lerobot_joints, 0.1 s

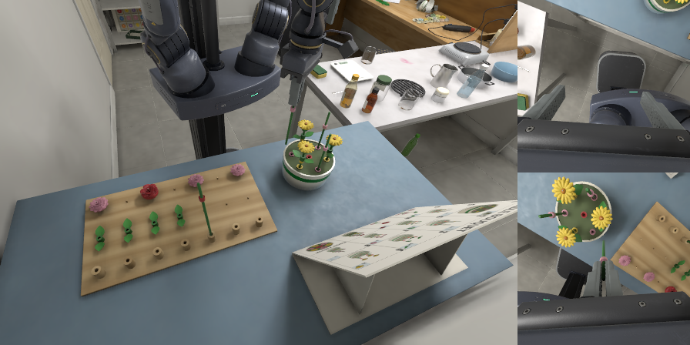R joints -10 37 24 75 -32 84 14, 503 -64 290, -1 0 -100, 42 -91 0, 5. L joints -32 -8 -6 110 -19 87 28, 297 193 351, 0 0 -100, 0 -100 0, 110. Torso joints 575. Camera 863 -456 632, -49 41 -76, 59 81 6
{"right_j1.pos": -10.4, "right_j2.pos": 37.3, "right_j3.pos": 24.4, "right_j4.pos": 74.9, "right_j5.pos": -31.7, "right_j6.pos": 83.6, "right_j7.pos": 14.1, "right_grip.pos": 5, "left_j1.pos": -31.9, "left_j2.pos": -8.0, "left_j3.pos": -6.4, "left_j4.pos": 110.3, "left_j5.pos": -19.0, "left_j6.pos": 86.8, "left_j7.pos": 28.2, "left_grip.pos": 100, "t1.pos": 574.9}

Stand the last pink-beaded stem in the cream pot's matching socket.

{"right_j1.pos": -13.9, "right_j2.pos": 39.7, "right_j3.pos": 24.4, "right_j4.pos": 72.4, "right_j5.pos": -31.6, "right_j6.pos": 84.4, "right_j7.pos": 16.9, "right_grip.pos": 0, "left_j1.pos": -31.9, "left_j2.pos": -8.0, "left_j3.pos": -6.4, "left_j4.pos": 110.3, "left_j5.pos": -19.0, "left_j6.pos": 86.8, "left_j7.pos": 28.2, "left_grip.pos": 100, "t1.pos": 574.9}
